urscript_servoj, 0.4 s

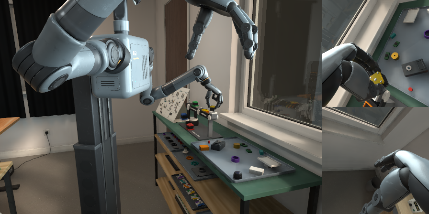R joints 0 81 40 103 -102 95 -165, 457 -441 523, 0 0 -100, 98 -18 0, 96, tips 17 -13 122, 29 106 123, 6 107 125, -18 107 121. L joints -14 31 19 130 39 -89 0, 420 417 230, -11 1 -99, -99 6 11, 22, tips 16 -27 123, 25 -65 125, 6 -65 125, -13 -41 57. Torso joints 806. Base. Camera 465 -928 515, -25 94 -21, 97 26 -2
servoj([-0.0085, 1.4159, 0.7062, 1.7954, -1.7832, 1.6587, -2.8831]) # right
rq_move(0) # right
set_thumb([0.017, -0.013, 0.122]) # right
set_index([0.029, 0.106, 0.123]) # right
set_middle([0.006, 0.107, 0.125]) # right
set_ring([-0.018, 0.107, 0.121]) # right
servoj([-0.2397, 0.5360, 0.3276, 2.2632, 0.6810, -1.5527, 0.0055]) # left
rq_move(197) # left
set_thumb([0.016, -0.027, 0.123]) # left
set_index([0.025, -0.065, 0.125]) # left
set_middle([0.006, -0.065, 0.125]) # left
set_ring([-0.013, -0.041, 0.057]) # left
set_torso([0.806])
set_base([0.000, 0.000, 0.0000])

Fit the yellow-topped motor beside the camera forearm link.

servoj([-0.0100, 1.4144, 0.7090, 1.7962, -1.7835, 1.6603, -2.8840]) # right
servoj([-0.2368, 0.5229, 0.4672, 2.1451, 0.5494, -1.5340, 0.1866]) # left
rq_move(237) # left
set_thumb([0.021, -0.061, 0.110]) # left
set_index([0.023, -0.045, 0.118]) # left
set_middle([0.006, -0.049, 0.117]) # left
set_ring([-0.013, -0.043, 0.056]) # left
set_base([0.000, 0.000, 0.0003])
